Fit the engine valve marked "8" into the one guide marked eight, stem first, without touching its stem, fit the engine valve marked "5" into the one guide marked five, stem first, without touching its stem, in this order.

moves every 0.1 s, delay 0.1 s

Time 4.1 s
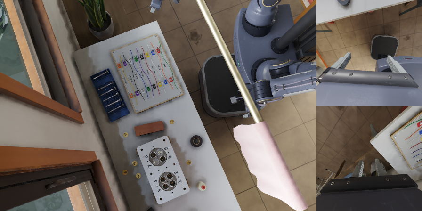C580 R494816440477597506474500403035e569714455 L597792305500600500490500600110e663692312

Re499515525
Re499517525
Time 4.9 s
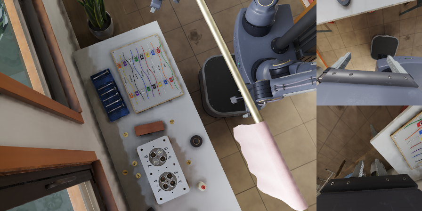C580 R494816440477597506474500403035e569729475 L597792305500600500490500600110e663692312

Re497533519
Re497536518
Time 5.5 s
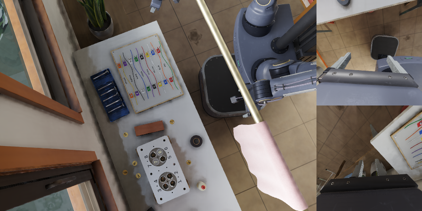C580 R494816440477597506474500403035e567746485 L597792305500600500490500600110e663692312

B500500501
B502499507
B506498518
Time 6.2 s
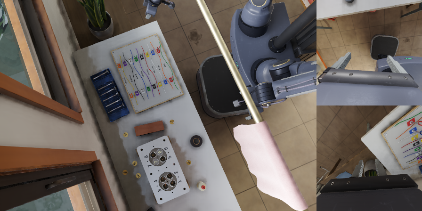C580 R486816428476597504482500402035e555746479 L599792302500600500482500598110e664692314

B525493572
B527492576
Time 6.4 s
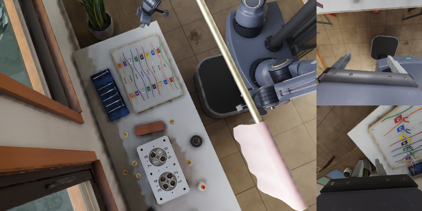C580 R478816414476597502491500400035e542746471 L602792299500600500474500596110e666692317

B528492580
B528492580
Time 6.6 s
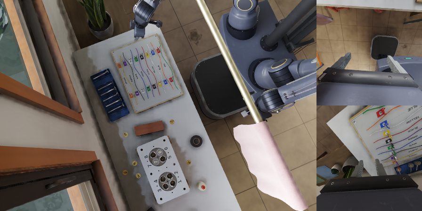C580 R469816396476597499502500400035e527746460 L606792296500600500463500593110e667692320

B528492580
B526492576
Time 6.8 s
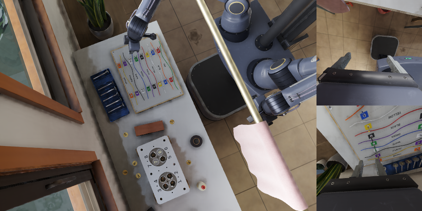C580 R463816376476597496514500401035e513746447 L610792293500600500452500588110e668692324

B524493571
B522493564
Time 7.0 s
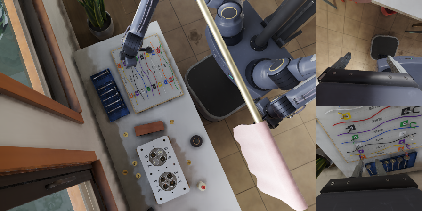C580 R459816357477597494525500403035e501746433 L615792290500600500443500582110e669692328

B519494553
B515495544
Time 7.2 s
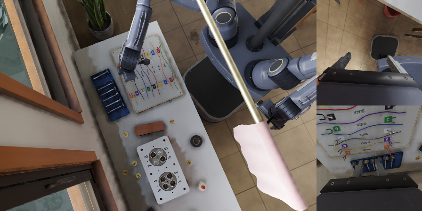C580 R458816341477597492534500406035e492746420 L619792288500600500435500576110e669692332

B511497531
B506498519
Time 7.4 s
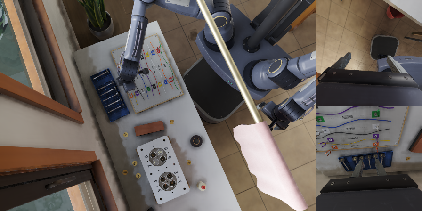C580 R457816329478597490540500408035e487746410 L622792287500600500430500572110e669692334

hold
hold
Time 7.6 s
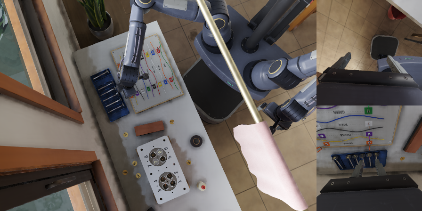C580 R458816323478597490543500410035e484746405 L623792287500600500428500570110e669692335

hold
hold
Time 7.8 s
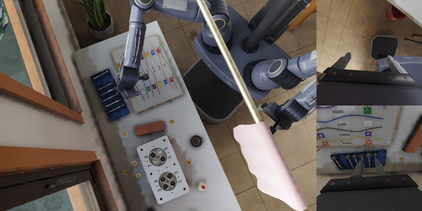C580 R458816323478597489543500410035e484746405 L624792287500600500428500569110e669692335

R498508500
R496518500
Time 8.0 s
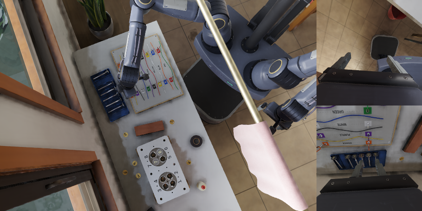C580 R458816323478597489543500410035e484746405 L624792287500600500428500569110e669692335

R493529500
R492535499e495521494
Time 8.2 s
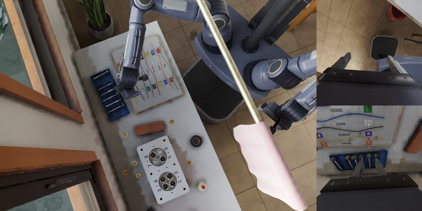C580 R457820323478597489543500410035e484748405 L623792287500600500428500570110e669692335

R494533499e495523494
R496527500
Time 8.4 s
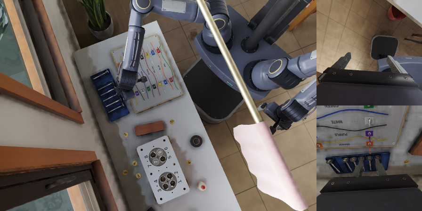C580 R455827323478597490543500410035e483752403 L623792287500600500428500570110e669692335

R498522501
R499518500
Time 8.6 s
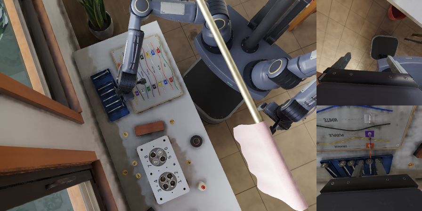C580 R454833322478597490543500410035e482756403 L623792287500600500428500570110e669692335

R498511499
R496504497
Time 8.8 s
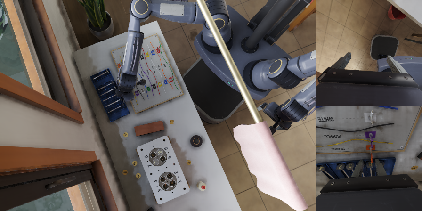C580 R454838322478597490543500410035e481758402 L623792287500600500428500570110e669692335

R495500497
R496500498
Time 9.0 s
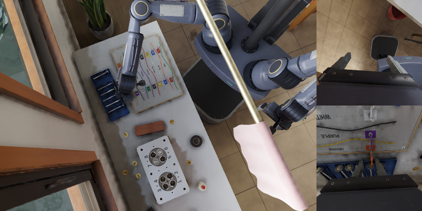C580 R453839322478597489543500410035e481759401 L623792287500600500428500570110e669692335

R497499499
hold
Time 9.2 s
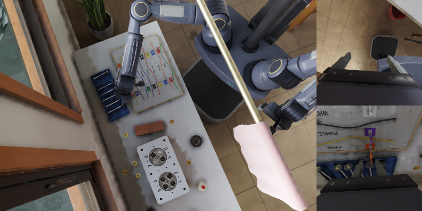C580 R452839321478597489543500410035e481759401 L623792287500600500428500570110e669692335

hold
R501499500500500500465
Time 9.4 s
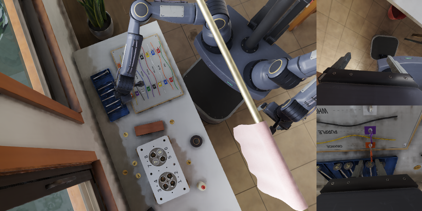C580 R451839321478597489543500410035e481760400 L623792287500600500428500570110e669692335

hold
hold
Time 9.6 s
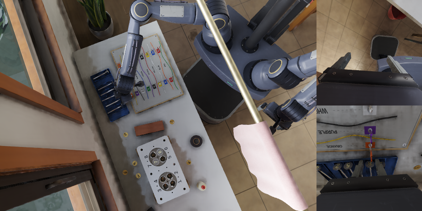C580 R451839321478597490543500410035e481760400 L623792287500600500428500570110e669692335

hold
hold
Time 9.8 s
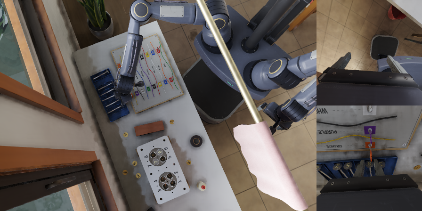C580 R451839321478597490543500410027e481760400 L623792287500600500428500570110e669692335

hold
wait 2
R501490501
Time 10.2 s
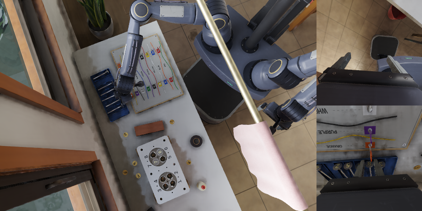C580 R451839321478597490543500410026e481760400 L623792287500600500428500570110e669692335

R501479501e501491503
R503468499501502499500e502487500
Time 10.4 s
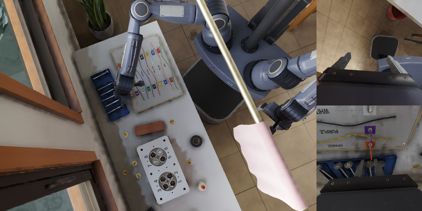C580 R451836321478597490543500410026e481759400 L623792287500600500428500570110e669692335

R506462497502505497500
R513464492503512493500
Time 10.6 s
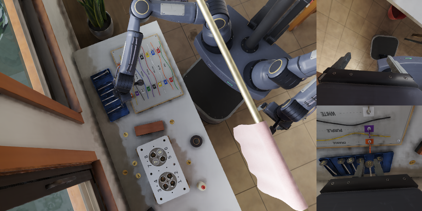C580 R452829321479597491541500409026e482756401 L623792287500600500428500570110e669692335

R520469488504519490500
R525472484504523487500
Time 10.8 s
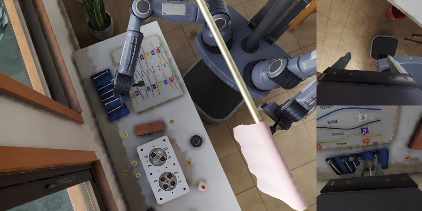C580 R455822319484599495532500405026e483752398 L623792287500600500428500570110e669692335

R525474483503524485500e505498474
R525475482501524485500e504502477
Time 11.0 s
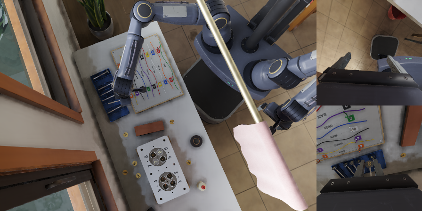C580 R460817315493600499515500401026e484750392 L623792287500600500428500570110e669692335

R526475482500524485500
R526475481499524485500
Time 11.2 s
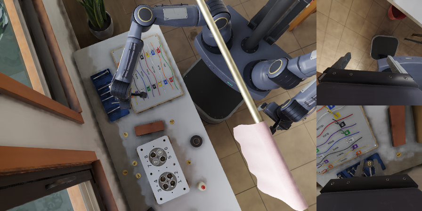C580 R465812311504600500498500400026e485750387 L623792287500600500428500570110e669692335

R525475479497524485500
R525476476496524485500
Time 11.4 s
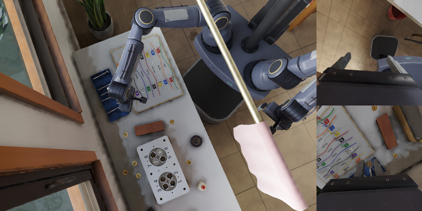C580 R470807307515599497480500402026e485750384 L623792287500600500428500570110e669692335

R525475473495524485500
R523476470493524485500e501504495
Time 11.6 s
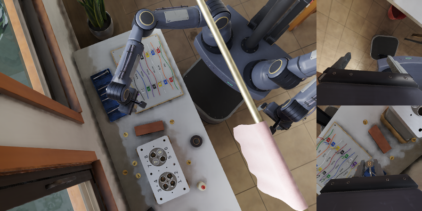C580 R475802302525596490463500407026e486749382 L623792287500600500428500570110e669692335

R521477467491523486500e499507495
R520477461490523485500
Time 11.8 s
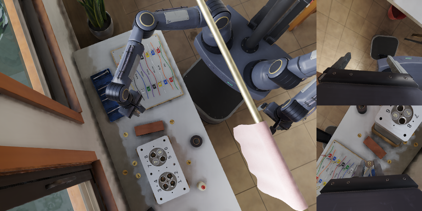C580 R479797295532593481448500415026e487749380 L624792287500600500428500570110e669692335

R520477455488522486500
R518479450486522487500
